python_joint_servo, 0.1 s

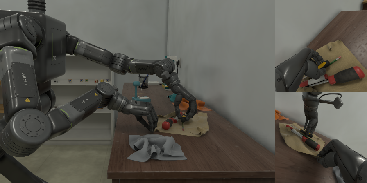R joints 22 38 -51 123 -16 -70 77, 464 -137 823, 44 13 -89, 89 -17 42, 0, tips 15 37 125, 20 52 126, 4 49 126, -13 47 122, -27 49 109. L joints 71 5 -73 62 45 -64 43, 608 -55 835, -8 -5 -100, -96 28 6, 18, tips 15 -31 124, 22 -64 126, 4 -63 125, -13 -60 121, -27 -60 110. Torso joints 276. Base. Camera 371 -942 1108, 5 98 -18, 100 -4 1
right.servo_j([0.380, 0.664, -0.894, 2.155, -0.286, -1.220, 1.345])
right.gripper.move(0.000)
right.move_thumb(0.015, 0.037, 0.125)
right.move_index(0.020, 0.052, 0.126)
right.move_middle(0.004, 0.049, 0.126)
right.move_ring(-0.013, 0.047, 0.122)
right.move_little(-0.027, 0.049, 0.109)
left.servo_j([1.236, 0.081, -1.277, 1.078, 0.782, -1.108, 0.743])
left.gripper.move(0.018)
left.move_thumb(0.015, -0.031, 0.124)
left.move_index(0.022, -0.064, 0.126)
left.move_middle(0.004, -0.063, 0.125)
left.move_ring(-0.013, -0.060, 0.121)
left.move_little(-0.027, -0.060, 0.110)
torso.move(0.276)
base.move(0.000, 0.000, 0.000)

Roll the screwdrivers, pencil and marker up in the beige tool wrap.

right.gripper.move(0.001)
right.move_thumb(0.017, 0.060, 0.115)
right.move_index(0.019, 0.037, 0.120)
right.move_middle(0.005, 0.042, 0.122)
right.move_little(-0.028, 0.049, 0.109)
left.servo_j([1.231, 0.093, -1.295, 1.061, 0.793, -1.077, 0.734])
left.gripper.move(0.003)
left.move_thumb(0.016, -0.049, 0.118)
left.move_index(0.021, -0.052, 0.122)
left.move_middle(0.004, -0.058, 0.123)
left.move_ring(-0.012, -0.059, 0.121)
